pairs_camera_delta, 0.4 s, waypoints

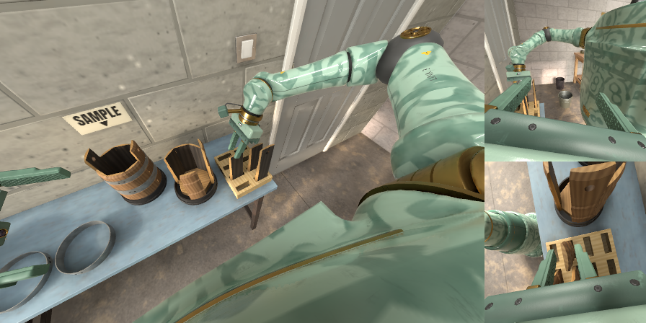R -26 -37 552, -36 71 60, -50 -69 52, 32. L -253 71 206, 97 -15 20, 23 88 -42, 110. Base. Head -30 53. Camera 625, 0 -60 -80

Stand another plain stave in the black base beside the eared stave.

R: position x=-1 y=+20 z=+27 | L: position x=+0 y=+0 z=+0 | base forward=+0 left=+0 turn_left=+0.0
